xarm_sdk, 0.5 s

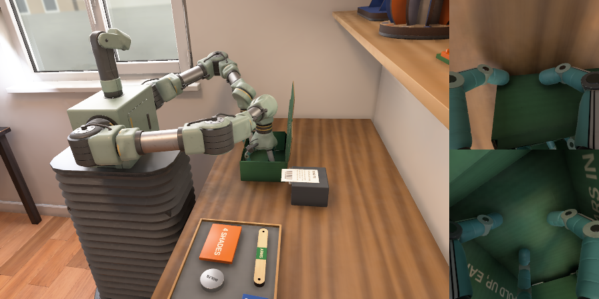R 515 94 14, 0 1 -100, -51 86 1, 66, tips 0 -40 142, 37 21 143, -35 20 143. L 467 251 15, 17 -1 -99, 85 51 14, 45, tips 0 30 133, 26 -15 132, -28 -16 134. Base. Camera 596 -933 622, -19 87 -46, 98 18 -7
right.set_servo_cartesian([515.0, 93.9, 13.7, 179.3, 0.1, -149.1])
right.set_gripper_position(392)
right.move_thumb(0.0, -40.0, 142.4)
right.move_index(36.6, 20.7, 142.9)
right.move_middle(-34.7, 20.5, 142.9)
left.set_servo_cartesian([467.5, 250.9, 15.2, 171.8, 5.4, 120.3])
left.set_gripper_position(270)
left.move_thumb(0.0, 29.9, 133.0)
left.move_index(25.8, -14.8, 132.4)
left.move_middle(-27.8, -15.9, 134.1)
base.move(0.0, 0.0, 0.0)

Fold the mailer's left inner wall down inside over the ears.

right.set_servo_cartesian([513.5, 93.3, -3.8, 180.0, 0.2, -149.3])
right.set_gripper_position(411)
right.move_thumb(0.0, -41.3, 143.4)
right.move_index(36.6, 30.6, 145.9)
right.move_middle(-31.7, 19.5, 142.9)
left.set_servo_cartesian([468.0, 252.2, 9.5, 171.5, 5.0, 120.3])
left.set_gripper_position(226)
left.move_thumb(0.0, 22.9, 133.0)
left.move_index(21.8, -12.8, 132.4)
left.move_middle(-27.7, -16.5, 132.9)
base.move(0.0, 0.1, 0.0)
